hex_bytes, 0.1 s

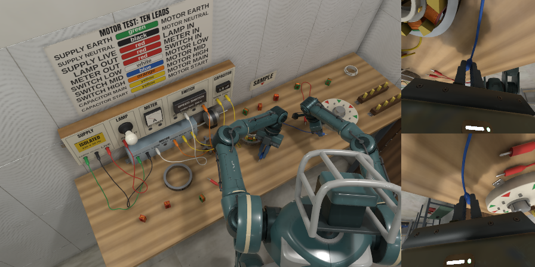R 557 1240 845, 47 88 -8, 15 1 99, 11. L 269 1240 726, -23 89 -40, 87 0 -49, 11. Base. Camera 1288, -1 83 56, 100 1 0

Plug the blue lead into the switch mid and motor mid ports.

77E7F56FB7DC8007C6FFF7837F86F87B7805773FFF800800800
